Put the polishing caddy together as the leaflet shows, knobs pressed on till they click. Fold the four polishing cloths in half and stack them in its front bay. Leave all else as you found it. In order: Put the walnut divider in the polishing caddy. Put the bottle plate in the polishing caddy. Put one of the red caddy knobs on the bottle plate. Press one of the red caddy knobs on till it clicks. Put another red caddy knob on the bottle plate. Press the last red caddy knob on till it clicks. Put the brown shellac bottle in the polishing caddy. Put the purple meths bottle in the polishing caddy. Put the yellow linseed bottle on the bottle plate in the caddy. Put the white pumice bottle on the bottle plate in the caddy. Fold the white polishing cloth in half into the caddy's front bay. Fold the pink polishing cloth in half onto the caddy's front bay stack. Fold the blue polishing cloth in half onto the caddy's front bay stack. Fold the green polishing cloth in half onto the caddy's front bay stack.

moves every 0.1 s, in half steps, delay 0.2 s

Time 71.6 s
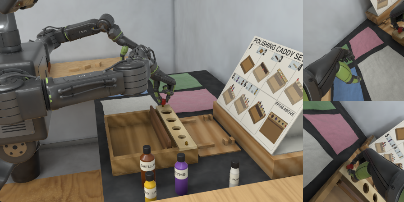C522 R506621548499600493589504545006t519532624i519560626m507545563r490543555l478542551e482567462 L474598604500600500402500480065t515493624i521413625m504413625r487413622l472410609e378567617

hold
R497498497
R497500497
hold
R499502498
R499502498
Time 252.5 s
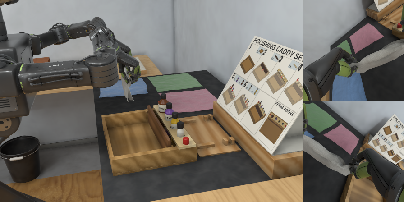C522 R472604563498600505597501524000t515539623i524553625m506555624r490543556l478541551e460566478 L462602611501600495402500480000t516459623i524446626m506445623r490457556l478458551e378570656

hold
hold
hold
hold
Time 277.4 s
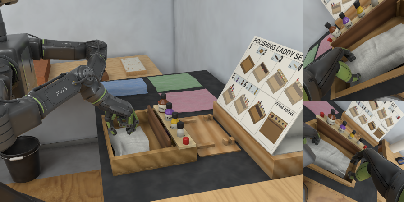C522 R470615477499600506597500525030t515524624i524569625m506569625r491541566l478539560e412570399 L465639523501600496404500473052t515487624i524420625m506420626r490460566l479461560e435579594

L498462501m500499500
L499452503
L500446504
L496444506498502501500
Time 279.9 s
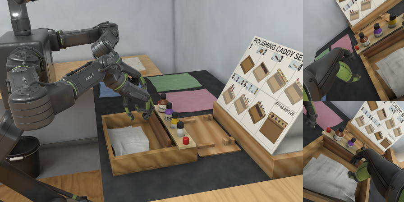C522 R484616506498600505597500526030t515524624i524569625m506569625r491541566l478539560e426570427 L477614555501600493403499477052t515487624i524420625m506420626r490460566l479461560e448564629

hold
hold
hold
hold
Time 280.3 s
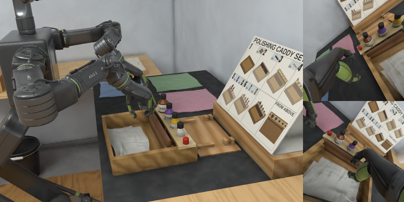C522 R484615505499600506597499526030t515524624i524569625m506569625r491541566l478539560e426570428 L476613555501600494402500478052t515487624i524420625m506420626r490460566l479461560e448564630

hold
hold
hold
hold
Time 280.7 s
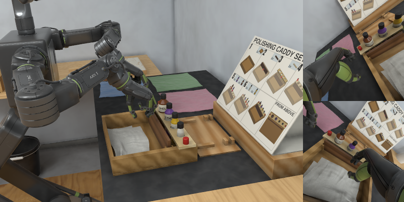C522 R485615507499600505597500526030t515524624i524569625m506569625r491541566l478539560e427570428 L477614556501600494403499478052t515487624i524420625m506420626r490460566l479461560e448564630

R499494507t500497500i500503500m500503500 L497494508t500502500i500498500m500497500
R498488516t500485500i500515500m500515500 L496488515t500514500i500486500m500486500
R497480523t500474500i500526500m500526500 L494482522t500516500i500484500m500484500
R497476529t500477500i500523500m500522500 L495476528
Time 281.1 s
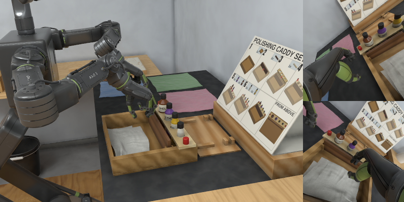C522 R485615507499600506597500526034t515523624i524571625m506571625r491541566l478539560e428571429 L477613556501600494403500478055t515488625i524418626m506418626r490460566l479461560e448564632

R497470538500502500500 L492470536500502500500
R497464545 L490464543
R499458555 L492460553501502497500
R503458562500502500500 L500458561
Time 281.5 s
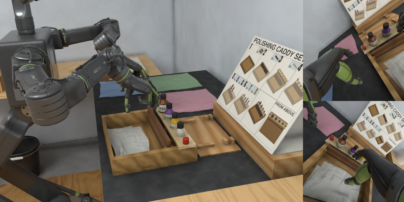C522 R484610514499600506597500525084t515498624i524596626m507596625r491541566l478539560e437571433 L476608563501600494402500478085t515503624i524404626m506403626r490460566l479461560e445561639

R513464566 L512466564500502500500
R526472565501502497500 L528476564500502500500
R539486561 L541488561502502499500
R547496558500502500500e551496554 L549496558
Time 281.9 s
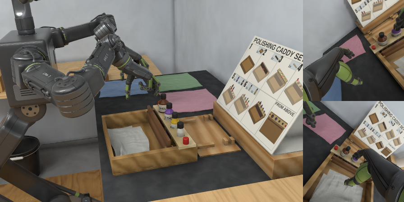C522 R487602526499600506597500524085t515497624i524597625m507596625r491541566l478539560e451570445 L477601575502600494402501480085t515503624i524403626m506403626r490460566l479461560e438558651

R551500554500502500500 L552502556500502500500
R551500554 L552504556
R551502554501502497500 L551502554499502498500
R551504554 L553502553
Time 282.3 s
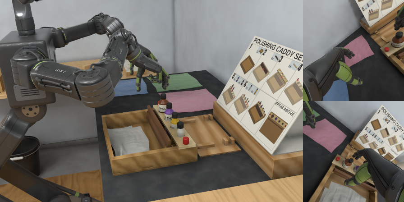C522 R498601539499600506597499523085t515497624i524597625m507596625r491541566l478539560e461570457 L489600588502600495402501481085t515503624i524403626m506403626r490460566l479461560e434560658

R551502554499502498500 L554502555501502497500
R551500552500504500500 L553502553
R551500552 L553502553499502498500
R551502552501502497500 L553502553
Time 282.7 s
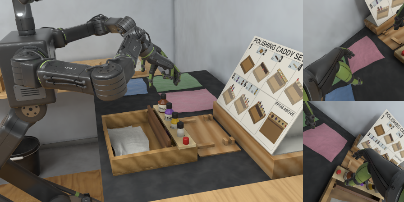C522 R509602551500600505598499521085t515497624i524597625m507596625r491541566l478539560e468570470 L501601599502600495402501483085t515503624i524403626m506403626r490460566l479461560e431562661

R551502552e520494561 L551500554
R551504552 L551502552502502499500
R551506552501502497500 L552506552
R549514549 L552514550499502498500
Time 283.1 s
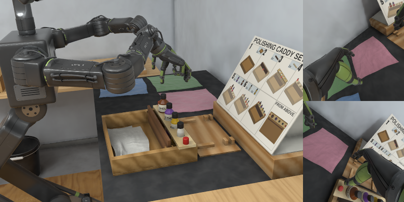C522 R521603562500600506598499520085t515497624i524597625m507596625r491541566l478539560e473569484 L513602611502600494401501484085t515503624i524403626m506403626r490460566l479461560e431563662

R548526545 L550522546
R544540538502502499500 L545536539
R535554526 L538552527502502499500
R529564516499502498500 L529562518
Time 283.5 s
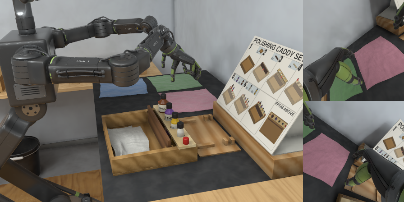C522 R532607573501600506598498519085t515497624i524597625m507596625r491541566l478539560e474572497 L524606621503600494401502485085t515503624i524403626m506403626r490460566l479461560e433566660

R521566508 L521566508
R514566503e496530515 L514564503
R511560500e497526512 L510560502
R509554501e497522514 L509554501
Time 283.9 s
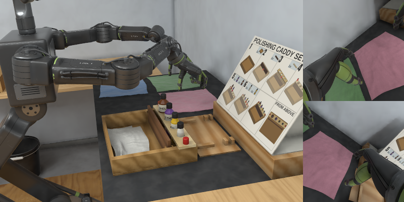C522 R538621577501600505598498518085t515497624i524597625m507596625r491541566l478539560e474578502 L531620625502600494401501486085t515503624i524403626m506403626r490460566l479461560e435573657

R506546499 L506546499
R506538499 L507538501
R504532500 L504532500
R504526498 L504526498501500497500
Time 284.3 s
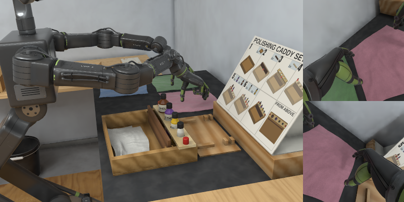C522 R540633577501600506598498518085t515497624i524597625m507596625r491541566l478539560e473583505 L533632626503600494401502486085t515503624i524403626m506403626r490460566l479461560e436579654

R502518499 L502518499
R500510500 L500510500
R497504499 L499502498
L497500499
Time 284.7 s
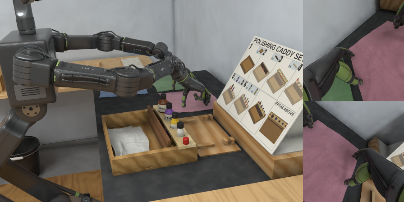C522 R542638577501600506598498518085t515497624i524597625m507596625r491541566l478539560e473585506 L534637626503600495401503486085t515503624i524403626m506403626r490460566l479461560e437581653

hold
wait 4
R498498496 L498496496
hold
hold
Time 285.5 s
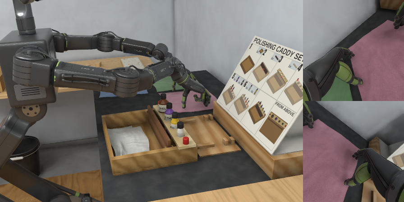C522 R542639577501600506598498518085t515497624i524597625m507596625r491541566l478539560e473585506 L534638626504600495401503486085t515503624i524403626m506403626r490460566l479461560e437581653

hold
R500502500 L497502499
R504512500 L499512498
R506518499 L501518497
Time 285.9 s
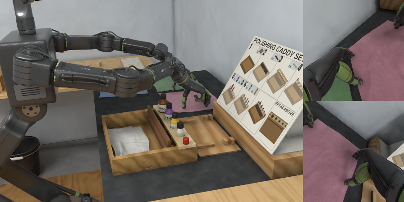C522 R542639577501600506598498518085t515497624i524597625m507596625r491541566l478539560e473585506 L535638626504600495401503486085t515503624i524403626m506403626r490460566l479461560e437581653

R504512498 L499512498
R500506500 L499506498
R497508499m500502500 L497504499
L499506498
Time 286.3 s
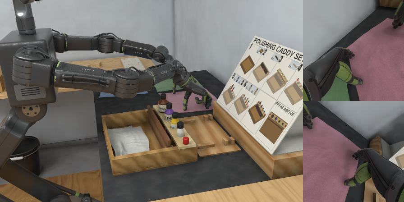C522 R543642577501600506598498518085t515496624i524597625m506595625r491541566l478539560e472587508 L535641626504600495401503486085t515503624i524403626m506403626r490460566l479461560e437583652

L499508498
L499508498
R497508499m500503501 L497508499
Rt501502501
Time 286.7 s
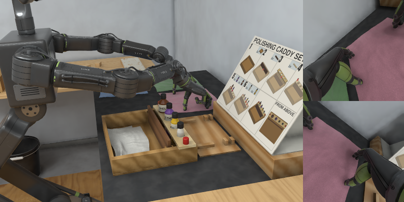C522 R543642577501600506598498518085t515496624i524597625m506596625r491541566l478539560e472587508 L535642626503600495401503486086t515504624i524403626m506403626r490460566l479461560e438583651

L497508499500500500500
Rm500504500 Lt501499500
hold
Lm501500500
hold
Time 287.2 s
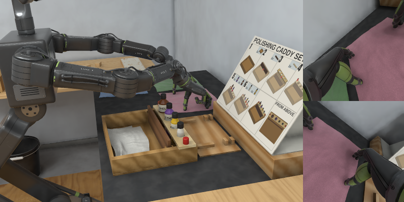C522 R543642577501600506598498518085t514497625i524597625m506596625r491541566l478539560e472587508 L535642626503600495401502486086t515504624i524403626m506403625r490460566l479461560e438583651

hold
Rt501504500i500495500m500496500 Lt500493500i500505500m500505500
R499508498501500502500m500495500 L497508499499500503500
Ri500496500 Li500504500
R497508499499500503500t500505500i500495500m500495500 Lt500498501i500504500m500501500
Rt500505500m500494501 L496508500501500502500i500504500
Rt500505500i500496500 Li500504500
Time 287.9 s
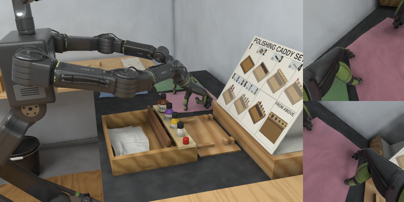C522 R543642578501600506598498518079t515499624i524591625m506594625r491541566l478539560e472587509 L535642626503600494401502486079t515501624i524409626m506404625r490460566l479461560e438583651

Rt500506500i500495500 Li500505500
Rm500499500
Rt500506500i500495500 Lt500501500i500505500
Rt500506500i500495500 Li500505500
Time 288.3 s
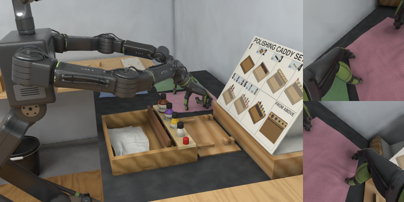C522 R543642578501600506598498518071t515503624i524585625m506594625r491541566l478539560e472587509 L535642626502600494401501486076t515501625i524415625m506404625r490460566l479461560e438583650

Ri500495500m500499501 L497508499501500502500i500505500
Rt500506500i500495500 L497508499500500504500i500505500
Rt500506500i500495500 Li500505500
Rt500506500i500495500 Li500505500m500500501
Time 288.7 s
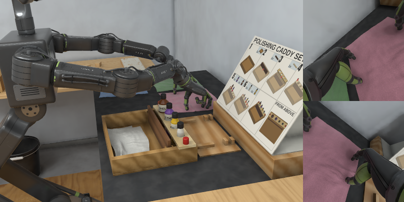C522 R543642578501600506598498518066t515506624i524579626m506595625r491541566l478539560e472587509 L535642626501600494401500486074t515501625i524420626m506404625r490460566l479461560e439583650

Rt500506500i500495500 L495508498i500505500
Rt500501500i500495500 Li500505500
Ri500495500m501499500 Li500506500
Ri500495500 Li500506500
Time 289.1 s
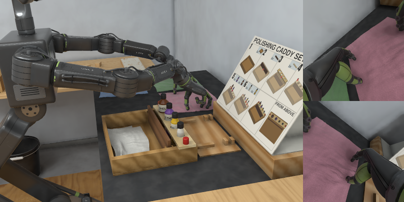C522 R543642578501600505598498518061t515508624i524572626m506595625r491541566l478539560e472587509 L535642626501600494401500485072t515501625i524424626m506404625r490460566l479461560e438583650

Ri500494500 L495508498501500502500i500507500
Ri500494500 Lt500497500i500504499m500503500
Ri500493500 Lt501488501i499508498m500507500r500500498l500499498
Rt500506501i500496499m500497501 Lt501480500i499512497m500511499r500500497l500500497
